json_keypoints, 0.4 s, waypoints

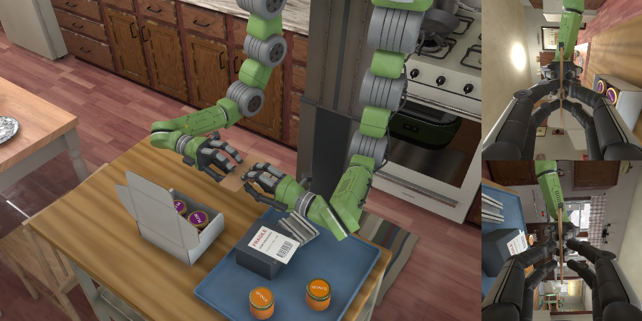R 456 -26 235, 0 100 0, 2 0 100, 14, tips 18 -15 147, 18 15 147, -18 16 146, -18 -15 147. L 457 27 234, 0 -100 0, 0 0 -100, 0, tips 19 6 146, 18 -8 146, -18 -7 146, -18 6 146. Base. Camera 1089 517 1004, -58 -47 -67, -60 80 -4
{"right": {"points": [456.6, -145.8, 234.0, 456.1, -25.7, 217.4, 456.7, -25.8, 251.6], "thumb": [18.4, -15.1, 146.5], "index": [18.4, 15.1, 146.7], "middle": [-18.4, 16.0, 146.3], "ring": [-18.4, -15.2, 146.8]}, "left": {"points": [456.3, 146.6, 233.9, 456.7, 26.6, 223.9, 456.7, 26.6, 243.9], "thumb": [18.5, 5.7, 146.3], "index": [18.4, -7.7, 146.2], "middle": [-18.4, -7.2, 145.7], "ring": [-18.4, 6.3, 145.9]}, "base": [0.0, 0.0, 0.000]}

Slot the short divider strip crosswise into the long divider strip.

{"right": {"points": [456.9, -146.5, 233.7, 456.8, -26.4, 224.3, 457.2, -26.5, 244.3], "thumb": [18.4, -7.0, 146.5], "index": [18.4, 7.0, 146.8], "middle": [-18.4, 9.4, 146.3], "ring": [-18.4, -6.3, 146.8]}, "left": {"points": [456.4, 145.8, 233.9, 456.9, 25.8, 223.8, 456.9, 25.8, 243.8], "thumb": [18.5, -7.5, 139.3], "index": [18.4, 11.4, 136.1], "middle": [-18.4, 10.7, 136.8], "ring": [-18.4, -11.4, 137.2]}, "base": [0.0, -0.1, 0.000]}
